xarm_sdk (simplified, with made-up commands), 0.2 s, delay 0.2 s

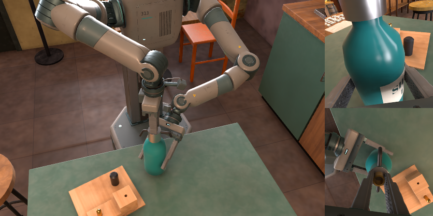R 654 -220 250, 0 0 -100, 84 -54 0, 23. L 666 -237 69, 57 -70 -43, -78 -63 0, 87. Camera 1260 -450 998, -65 28 -71, 39 92 1
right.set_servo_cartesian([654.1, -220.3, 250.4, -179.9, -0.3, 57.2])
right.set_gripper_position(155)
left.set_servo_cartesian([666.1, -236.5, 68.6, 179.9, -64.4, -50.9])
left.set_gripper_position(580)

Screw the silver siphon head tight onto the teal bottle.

right.set_servo_cartesian([654.1, -220.9, 250.3, -179.8, -0.3, 59.1])
right.set_gripper_position(228)
left.set_servo_cartesian([666.2, -236.7, 68.7, 180.0, -64.4, -51.0])
left.set_gripper_position(521)
